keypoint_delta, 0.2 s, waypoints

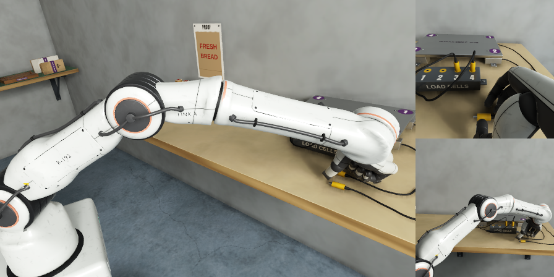R 321 462 651, -22 86 46, 90 0 44, 15, tips 24 41 155, 24 93 157, 9 61 106, -14 57 94, -30 56 85. Camera 475, -4 45 89, 100 9 0

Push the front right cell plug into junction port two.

R499504501504500503496500499t500500500i500500500m500500500l500500500
